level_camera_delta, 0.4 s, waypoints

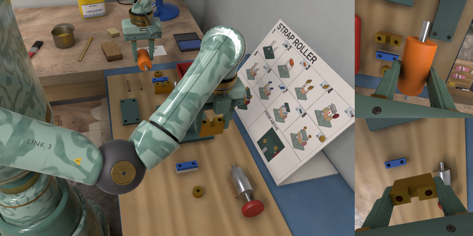R 97 501 488, 0 100 0, 97 0 23, 58. L -92 525 807, 0 100 0, -97 0 -22, 39. Base. Camera 686, 2 70 71, 100 -3 0

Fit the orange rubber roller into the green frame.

R500499500500500500488 L609481386500500499489 B500500500
